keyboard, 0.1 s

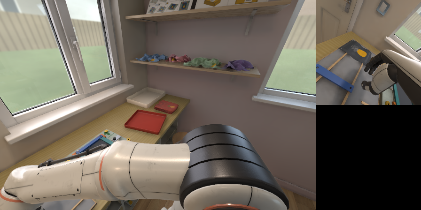R -447 549 207, -9 100 1, -86 -8 51, 35, tips 21 38 177, 34 95 178, 9 94 178, -14 57 93, -30 56 84. Base. Camera 1452, 0 49 87, 100 0 0

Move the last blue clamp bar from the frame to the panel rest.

> w24 x1
